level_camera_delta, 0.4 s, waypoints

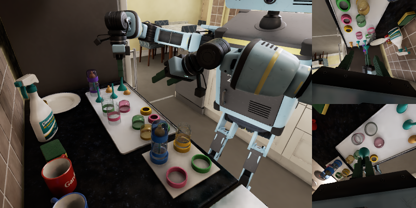R -149 292 737, 2 98 -18, -18 18 97, 9. L 26 257 585, -61 60 51, -79 -37 -50, 58. Base. Camera 516, 0 52 86, 100 -1 0

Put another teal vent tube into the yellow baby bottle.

R577480449460470505497 L500500500 B500500500
